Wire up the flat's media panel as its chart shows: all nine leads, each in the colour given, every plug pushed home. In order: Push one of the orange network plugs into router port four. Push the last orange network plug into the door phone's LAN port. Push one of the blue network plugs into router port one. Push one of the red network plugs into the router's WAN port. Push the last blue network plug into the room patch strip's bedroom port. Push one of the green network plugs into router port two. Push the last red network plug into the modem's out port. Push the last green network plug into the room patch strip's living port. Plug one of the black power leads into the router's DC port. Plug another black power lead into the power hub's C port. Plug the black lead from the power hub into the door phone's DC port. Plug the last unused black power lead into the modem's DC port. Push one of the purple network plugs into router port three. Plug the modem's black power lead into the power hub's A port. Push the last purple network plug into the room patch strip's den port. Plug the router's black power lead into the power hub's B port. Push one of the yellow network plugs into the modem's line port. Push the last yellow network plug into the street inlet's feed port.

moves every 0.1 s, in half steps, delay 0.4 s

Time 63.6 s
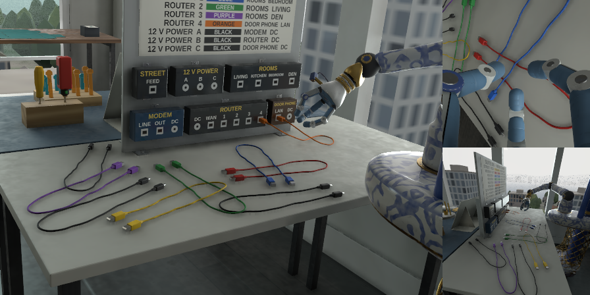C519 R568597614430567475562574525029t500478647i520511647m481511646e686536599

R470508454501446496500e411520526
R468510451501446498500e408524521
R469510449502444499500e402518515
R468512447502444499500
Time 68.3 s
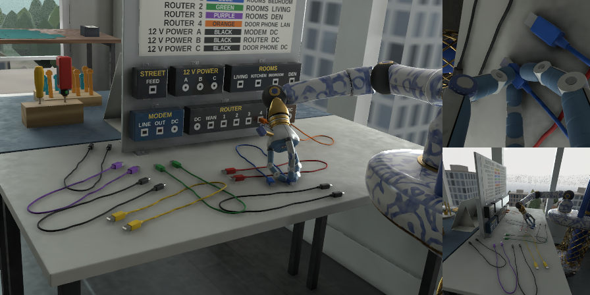C519 R557625569519571432481571568010t500490646i513505646m487505646e624560610

R488454521
R489470518t500504498i485495492m515496493
R492480512
R496490507i485495493
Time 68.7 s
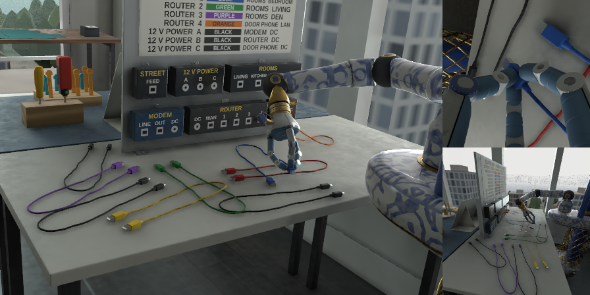C519 R556615570519571432481570569007t500493645i513505646m487504646e625555610

Rm514496493
Ri485496493
Rm515496493
hold
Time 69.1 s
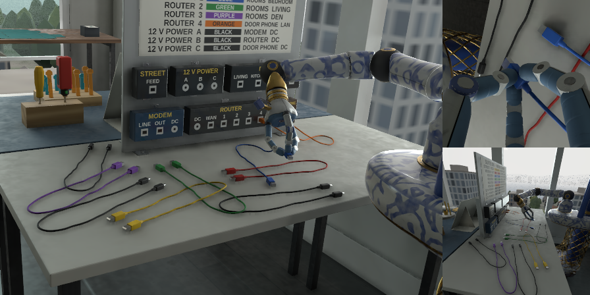C519 R554608574519571432482571568007t500493645i513505646m487504646e623551610

Rm515497493
R496498505500506500500t500508496i478492487m521493488
R491494516500516500500t500512493i474489482m526490483
R484490525498528501500i473489482
R480488532498538501500m526490483e533500508
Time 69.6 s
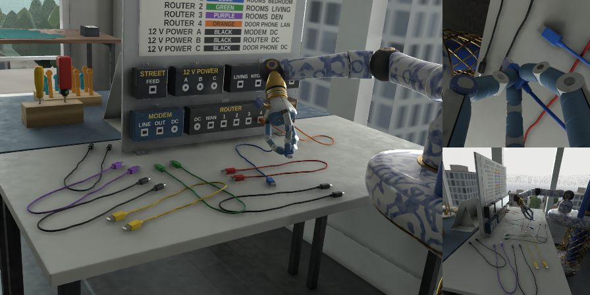C519 R553607575519571432481571568007t500493645i513505646m487504646e622551609

R481488536498546499500i473490482e545504509
R482490532498548501500m527491483
R483492528499548502500t500510494
R485492529499550502500m527491482
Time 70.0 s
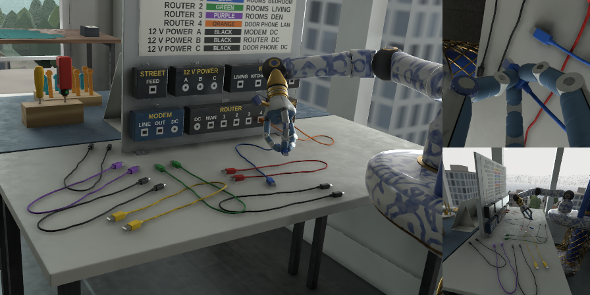C519 R551606577510570430490571570005t500494644i512504646m488504646e625550610

R486492527498550501500e555492504
R486494525498548501500i473491481e554494501
R486494525499548502500e552486499
R489494524499548502500t500509495i473491482m527492483e553482497
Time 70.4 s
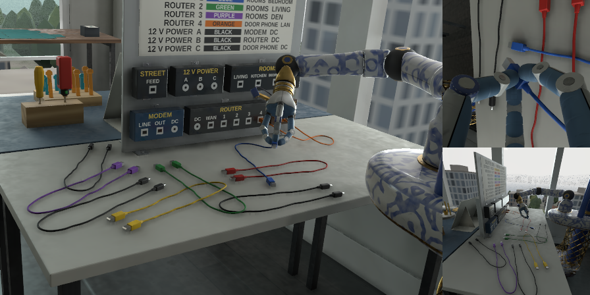C519 R546604585485570430514572568005t500494644i512504646m488504646e635549612

R489496522499548502500i473492483
R488496521499550502500
R486498521499550502500
R488498519499548502500i473492482m527493483
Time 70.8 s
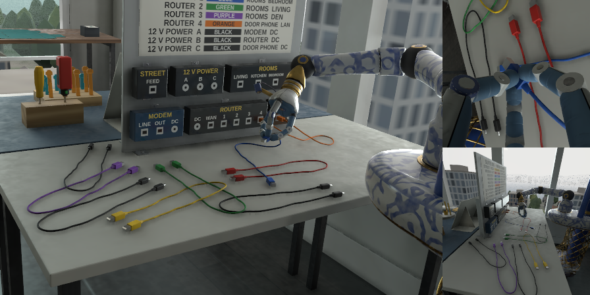C519 R542603591460569440538572558005t500494644i512504646m488504646e646547612

R488500519499548502500e508440486
R486500519499548502500t500508496
R485502516499548502500
R485504514500548500500
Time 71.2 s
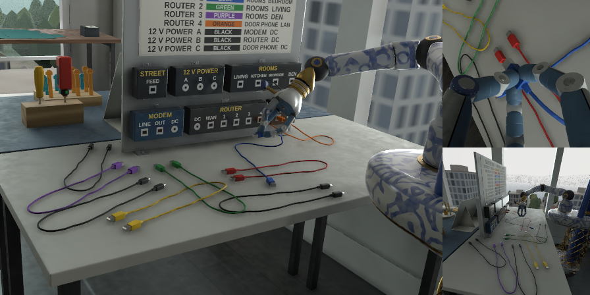C519 R538603596440569459556573539005t500494644i512505646m488504646e654539611

R485504516500548500500
R486502519500548500500i472492482m528493482e400398435
R486502521502548501500t500507496e401422434
R484506525502550499500e397440432
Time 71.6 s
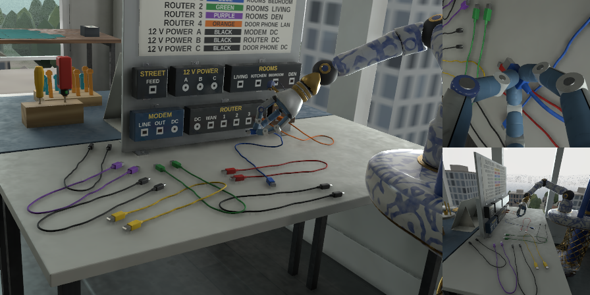C519 R535603601428568483566574516005t500494644i512505646m488504646e652523606

R484506525503550497500
R483506524503550497500
R483506524502550499500
R480508525502550499500
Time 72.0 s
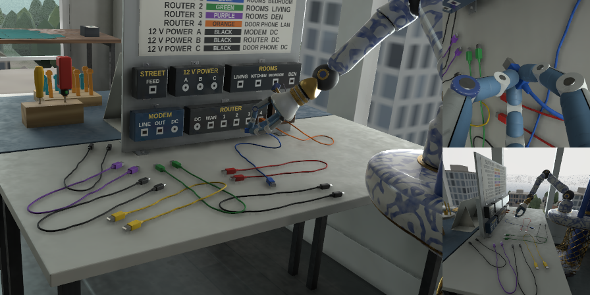C519 R531604606426567510566575491005t500494644i512505646m488504646e633502594

R480508527503550497500t500506497i472492481
R477510529503550497500
R474510532503546497500
R473510534503536497500
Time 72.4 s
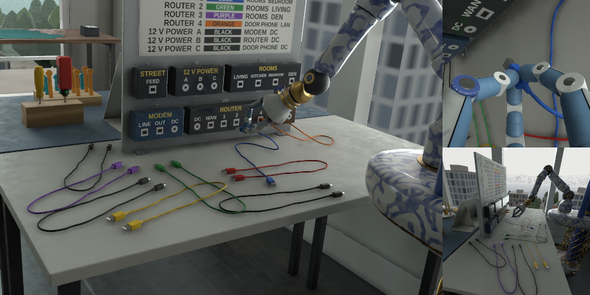C519 R528605613435566537558575468005t500494644i512505646m488504646e613496581

R474508532502524499500t500506497m529493481
R480508527i471493481e470522489
R487504517t500505497
R494502505
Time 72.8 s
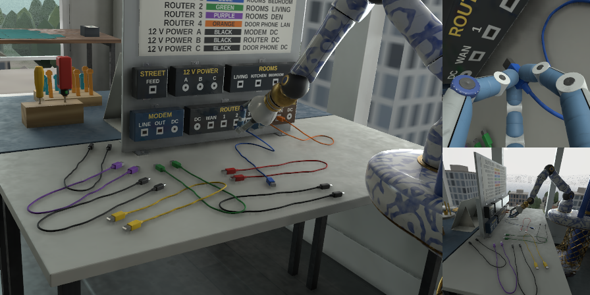C519 R523606621452566558543575450005t500494644i512505646m488504646e596498570

R498500501
hold
Rt500505498
hold
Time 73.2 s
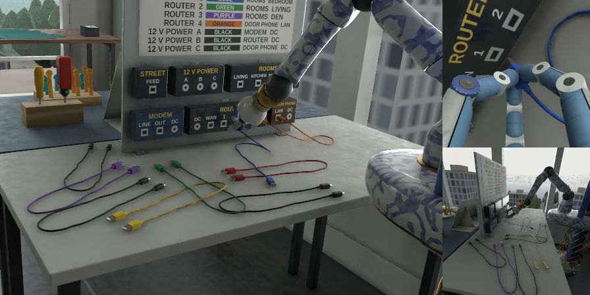C519 R518608627459566563538576446005t500494644i512505646m488504646e589502568

R498500499502500501500m529494481
R493498502503500503500t500504498
R491498504505498506500
R491500504505498506500
